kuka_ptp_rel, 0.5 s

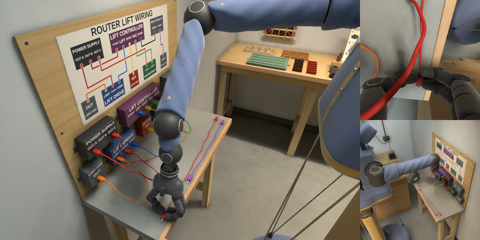R joints 85 -4 -123 94 -46 -9 6, 578 267 7, 1 20 -98, -100 0 -1, 5, tips 0 -16 159, 15 9 160, -15 15 160. Torso joints 870. Base. Camera 332 683 768, 33 -74 -58, -91 -41 0

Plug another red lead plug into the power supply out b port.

PTP_REL {A1 2.78, A2 0.69, A3 2.17, A4 4.00, A5 -2.30, A6 -0.28, A7 5.88}
GRIP(0.0)
SET_thumb({thumb_x 0.0, thumb_y -2.9, thumb_z 4.3})
SET_index({index_x 0.0, index_y 2.8, index_z 3.8})
SET_middle({middle_x 0.0, middle_y 2.9, middle_z 3.3})
SET_torso({t1 -1.4})
